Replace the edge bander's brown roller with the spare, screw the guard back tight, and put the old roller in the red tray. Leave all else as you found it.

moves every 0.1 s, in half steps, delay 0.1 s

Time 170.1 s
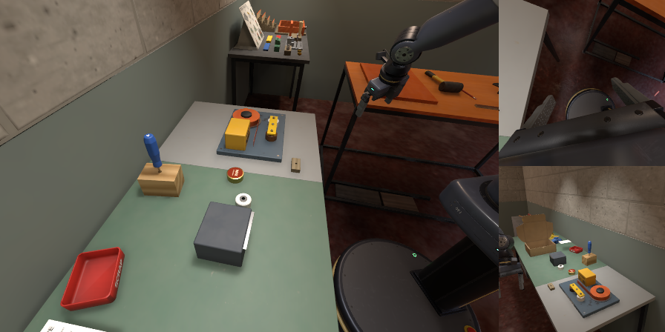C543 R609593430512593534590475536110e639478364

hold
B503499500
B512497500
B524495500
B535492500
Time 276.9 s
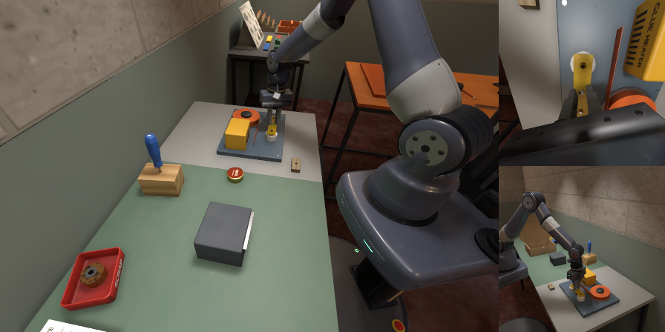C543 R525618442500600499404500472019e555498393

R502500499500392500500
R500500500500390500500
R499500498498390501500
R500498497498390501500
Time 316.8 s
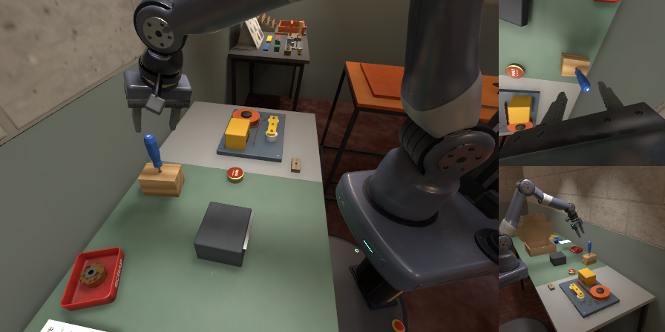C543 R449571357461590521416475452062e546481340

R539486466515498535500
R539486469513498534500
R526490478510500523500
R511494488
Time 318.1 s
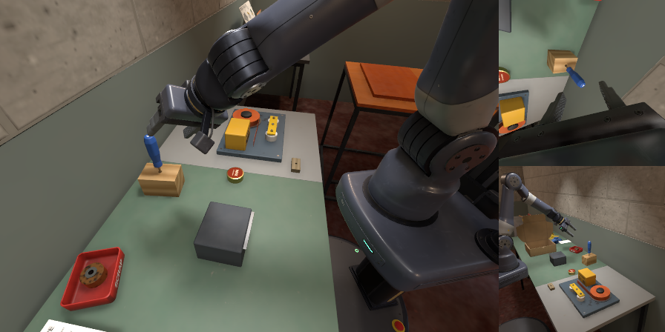C543 R458567347435569531428457446066e562474334

R501500502
hold
hold
hold
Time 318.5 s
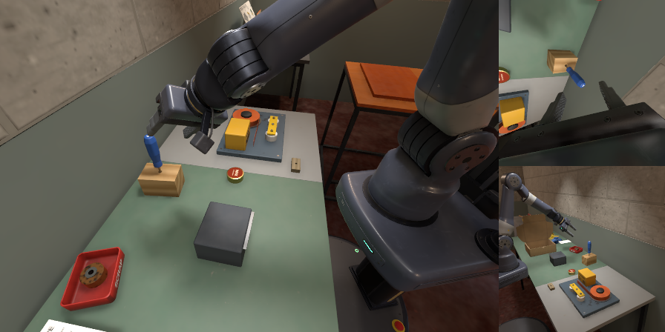C543 R458568347435569531428457446066e562474334

hold
hold
hold
hold
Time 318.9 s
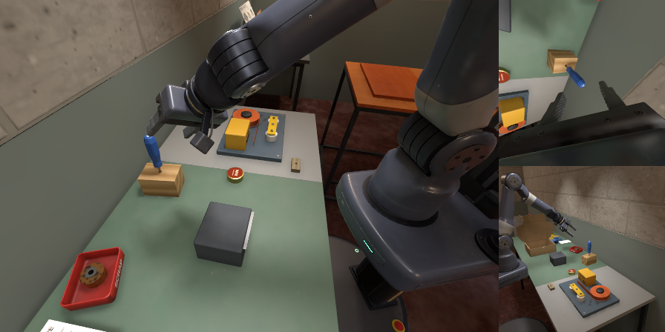C543 R458568347435569531428457446066e562474334

done
